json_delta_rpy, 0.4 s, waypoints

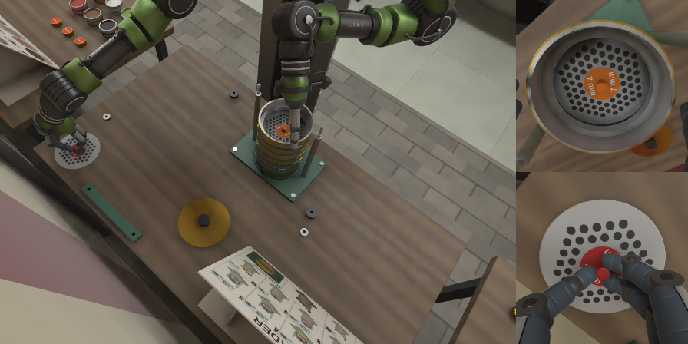R 496 -487 20, 0 0 -100, -57 82 0, 5, tips 0 -14 146, 12 9 147, -12 8 147. L 294 76 204, 0 0 -100, 87 49 0, 126, tips 0 84 140, 12 -83 141, -12 -83 141. Base. Camera 788 147 851, -45 -12 -89, -35 93 6

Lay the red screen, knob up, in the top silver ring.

{"right": {"position": {"x": -4.8, "y": 20.1, "z": 29.5}, "rotation": {"roll": -0.2, "pitch": -0.2, "yaw": 0.9}, "grip": 0.00, "thumb": {"thumb_x": 0.0, "thumb_y": 5.8, "thumb_z": -2.0}, "index": {"index_x": 0.0, "index_y": -5.0, "index_z": -1.8}, "middle": {"middle_x": 0.0, "middle_y": -1.2, "middle_z": -1.4}}, "left": {"position": {"x": -22.3, "y": 11.7, "z": 29.3}, "rotation": {"roll": 0.0, "pitch": 0.0, "yaw": 0.5}, "thumb": {"thumb_x": 0.0, "thumb_y": -11.7, "thumb_z": 5.6}, "index": {"index_x": 0.0, "index_y": 9.5, "index_z": 5.2}, "middle": {"middle_x": 0.0, "middle_y": 10.1, "middle_z": 5.5}}, "base": {"forward": -0.4, "left": 0.7, "turn_left": 0.0}}
